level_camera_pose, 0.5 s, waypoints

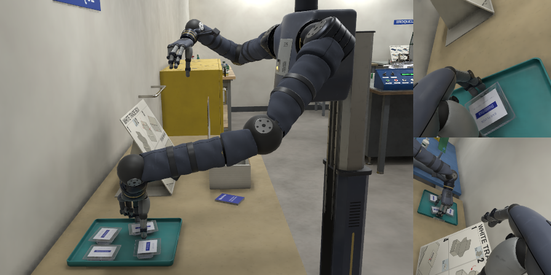R -97 112 1435, -13 94 -32, -36 -35 -87, 96, tips 15 -12 123, 23 106 124, 6 106 125, -10 40 66, -22 39 59. L -187 484 947, 0 100 0, 24 0 -97, 76, tips 15 -1 125, 24 -93 126, 6 -92 125, -10 -40 66, -21 -39 59. Base. Camera 508, -1 25 97, 100 3 0
R476528609487594468464465413096t500500500i500500500m500500500r500500500l500500500 L453621487500600500524500403076t500500500i500500500m500500500r500500500l500500500 B500500500

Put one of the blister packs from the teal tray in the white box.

R476528609487594468463466414096i499500500m499500500l500500501 L453621487500600500524500403062t500493500i500506500m501508500r500500501l499500500 B500500499
